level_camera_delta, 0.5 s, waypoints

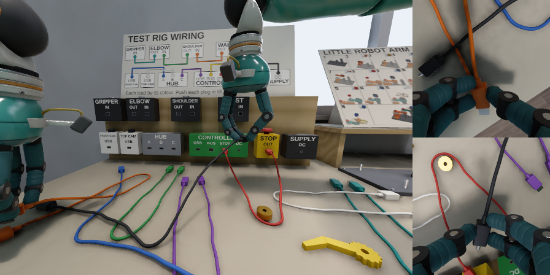R 82 41 293, 6 99 10, -84 0 54, 9, tips 0 -13 145, 12 13 146, -12 12 146. L -266 123 172, -9 99 -6, 61 1 -79, 9, tips 0 13 145, 12 -13 146, -12 -12 147. Base. Head -9 9. Camera 171, 0 16 99, 100 0 0

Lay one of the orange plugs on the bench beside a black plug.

R500500500500500500491t500518492i500487494m500486494 L484493527499539500491t500481491i500513495m500517493 B500500500
